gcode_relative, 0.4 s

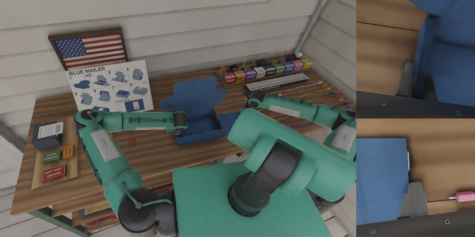R 592 -316 17, 15 -1 -99, 24 -97 4, 0. L 567 102 23, 43 5 -90, 12 -99 1, 10. Base. Camera -65 179 893, 63 -10 -77, -13 -99 2

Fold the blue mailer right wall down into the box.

T1 G91 G1 X-3.7 Y6.5 Z19.0 A10.2 B-3.6 C-8.0 S0.3
T2 G91 G1 X0.0 Y0.0 Z0.0 A0.0 B0.0 C0.0 S9.2
